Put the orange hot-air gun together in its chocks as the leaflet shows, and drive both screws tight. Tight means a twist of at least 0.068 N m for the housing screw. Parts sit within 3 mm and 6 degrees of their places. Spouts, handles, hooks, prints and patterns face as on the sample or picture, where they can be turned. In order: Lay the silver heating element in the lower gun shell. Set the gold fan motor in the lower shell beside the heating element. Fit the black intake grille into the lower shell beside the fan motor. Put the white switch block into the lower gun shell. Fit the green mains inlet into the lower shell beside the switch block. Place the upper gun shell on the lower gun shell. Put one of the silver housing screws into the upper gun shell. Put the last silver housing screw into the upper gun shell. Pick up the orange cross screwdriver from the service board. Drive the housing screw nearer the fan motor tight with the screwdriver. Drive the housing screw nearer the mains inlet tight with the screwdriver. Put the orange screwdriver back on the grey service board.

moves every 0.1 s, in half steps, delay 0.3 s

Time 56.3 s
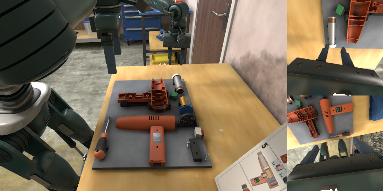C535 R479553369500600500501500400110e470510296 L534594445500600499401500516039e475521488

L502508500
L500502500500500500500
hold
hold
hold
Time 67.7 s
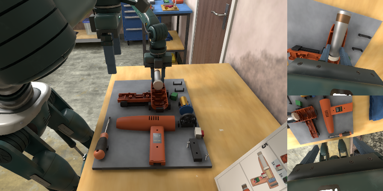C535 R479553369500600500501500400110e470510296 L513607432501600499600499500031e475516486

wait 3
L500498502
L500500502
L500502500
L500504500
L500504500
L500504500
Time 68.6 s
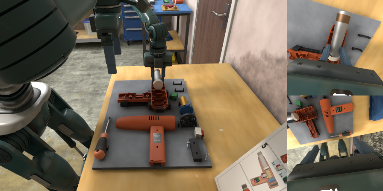C535 R479553369500600500501500400110e470510296 L513607432501600499600499500031e475516487

hold
hold
hold
L500504500
L500510500
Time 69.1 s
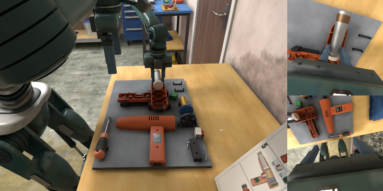C535 R479553369500600500501500400110e470510296 L513608432500600499600500500031e475516486

L500514500
L500514500
L500512500
L500508500
hold
hold
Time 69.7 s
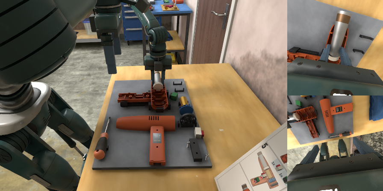C535 R479553369500600500501500400110e470510296 L513611432500600499600500500031e475518486

L500500500
hold
L500500500500502500510
L500500500500502500505
hold
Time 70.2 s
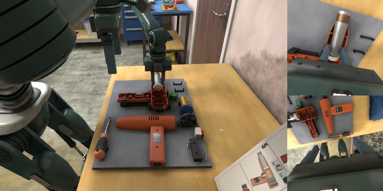C535 R479553369500600500501500400110e470510296 L513612432501600499600499500031e476518486

hold
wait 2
R512506506500508500460 L500494500
R526514514500520500460 L500486502
R544526524500534500460 L500476502
R560536532500544500460 L500466504500504500500
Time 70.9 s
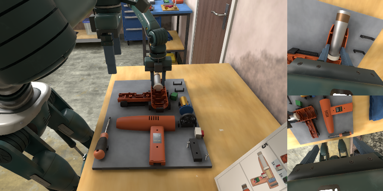C535 R479553369500600500501500400110e470510296 L513612432501600499600499499035e476518486

R576546541500554500460 L496452512500514500500
R586552545500560498460 L490444524500528500500
R590556547500560498463 L486440542500546500500
R590556547500560498500 L480442556500560500500
R590560547500562498500 L473444572500572500500
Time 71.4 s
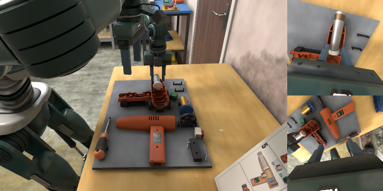C535 R492561377499600500467500406072e476513304 L513604433500600499600499494036e474514488

R588562547502562498500 L469452586500578500500e431486571
R582564545502564498500 L467460592500578500500
R578570541500566498500 L465466592502580500500
R570574537500564498500 L467476588502580500500e426530561
R558576530500560498500 L471486580502576500500e432536551
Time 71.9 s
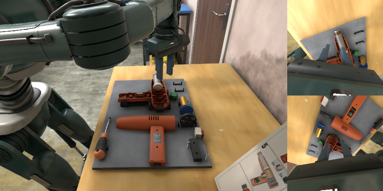C535 R519579391499600501416500445035e484523327 L506587453501600499575498434036e455509509

R542568522502548498500 L475498566502568500500
R528558514502534498500 L482504550500558500500
R514540508500518498500 L488508532500540502500
R506524504500506498500 L494510520502524500500
R502510500 L498506510502510500500
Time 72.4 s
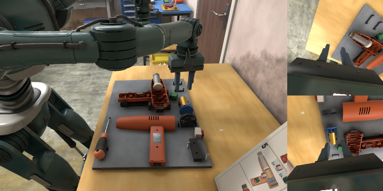C535 R534597399499600501400499493035e485533342 L498583474501600499521499402036e439515521

hold
R500500500
hold
hold
R500512502
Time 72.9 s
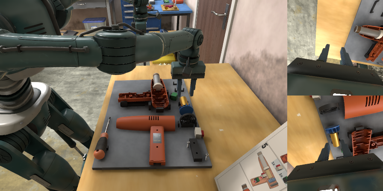C535 R536603399500600501400500501035e484536346 L496584479501600500500500400036e436517523

R500524502
R500538500
R500544500
R500538500
R500522500
R500510500
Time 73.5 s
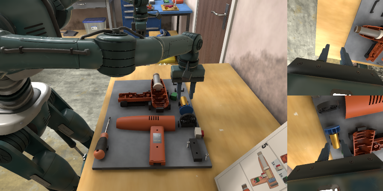C535 R536608400500600501400500501035e484539347 L496584479501600500500500400036e436517523

hold
hold
R500500500500500502487
hold
hold
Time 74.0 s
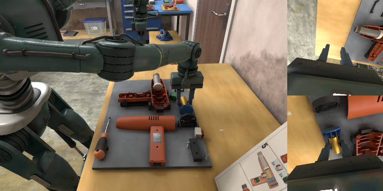C535 R536614400500600501400500501035e483542349 L496584479501600500500500400036e436517523

hold
hold
R500500500500502500494
hold
R500500500500500500500
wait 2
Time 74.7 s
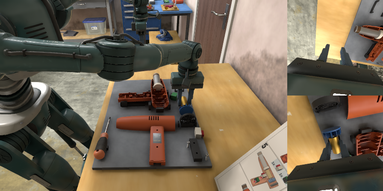C535 R536614400500600501400500501028e483542349 L496584479501600500500500400036e436517523

R500496500
R500490500
R500480502
R496472504
R484464512498500500500
R470458522
R452460536496498498500
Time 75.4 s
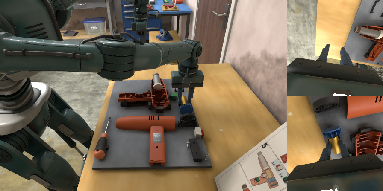C535 R536612400500600501400500501028e483541349 L496584479500600500500500400036e436517523

R438466548494498498500e502468508
R430480551494498500500
R430492551496498500500
R444504544496498500500
R460512532496498500500
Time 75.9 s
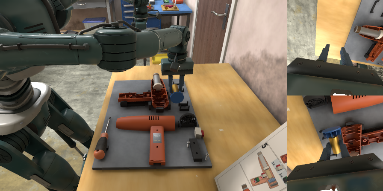C535 R526602408501600498400501500028e484534347 L496584479500600500500500400036e436518523

R476516518
R490512508
R496506502
hold
hold
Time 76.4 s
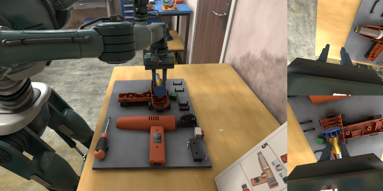C535 R512604418501600494400501499028e483534353 L496584479501600500500500400036e436518523

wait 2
R502502500
R502506500
R500510500
R500514498502500500500
R500514498
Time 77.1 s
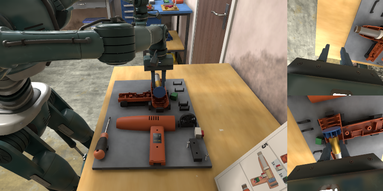C535 R512605418501600495400501499028e483535353 L496584479501600500500500400036e436518523

R500510500
R500506500
hold
R500500500
hold
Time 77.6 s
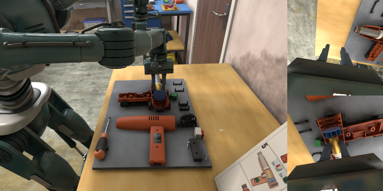C535 R512609418501600496400501499028e483537353 L496584479501600500500500400036e436518523

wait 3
R500500498
hold
R500502498
R500506500
R500512500
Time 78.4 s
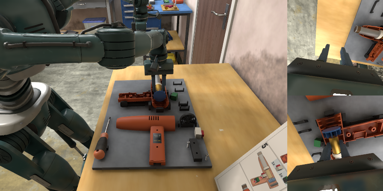C535 R512609417501600496400501499028e483537353 L496584479501600500500500400036e436518523

R500510500
R500506500
hold
hold
hold
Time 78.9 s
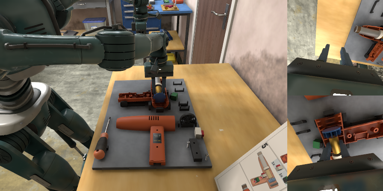C535 R512612417501600496400501499028e483538353 L496584479501600500500500400036e436518523

R500500500500500500510
R500500500500500500505
hold
hold
hold
hold
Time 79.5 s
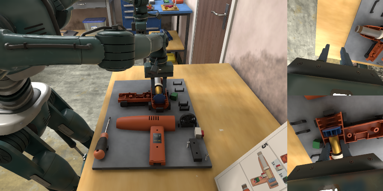C535 R512612418501600496400501499033e483538353 L496584479501600500500500400036e436518523

R500496500
R500490500
R502480498
R502472496500504500500
R504466490500514500500
R510464480502526500489
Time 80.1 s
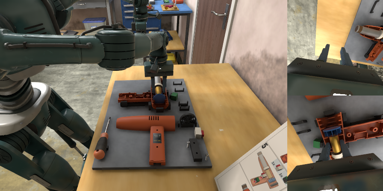C535 R512610417501600496400501499033e483538353 L496584479501600500500500400036e436518523

R518464466502542498500
R524468452502554498500
R532472438502564498500
R539478428502572498500
R543484420502574498500
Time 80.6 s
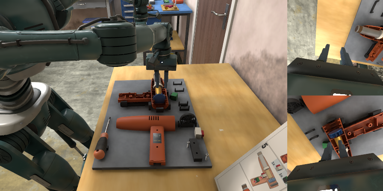C535 R515601412501600497403502524022e484533347 L496584479501600500500500400036e436518523

R545488416502574500500
R545492418502576500500
R541498424502574498500
R535506434502568498500
R528514446502560500500
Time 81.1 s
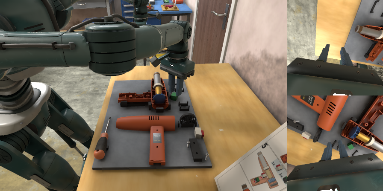C535 R528596388500600499446501584022e485529329 L496584479501600500500500400036e436518523

R520520462502548500500
R512522476500534500500
R508520486500518500500
R504514494500506500500
R500508498
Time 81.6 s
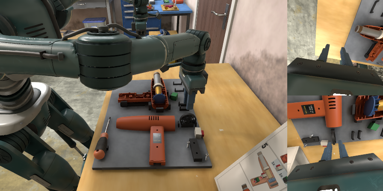C535 R534599376500600501493499600022e484531322 L496584479501600500500500400036e436518523

hold
hold
R500500500
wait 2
R500512500500502500500
R500524502
R498538502500504500500
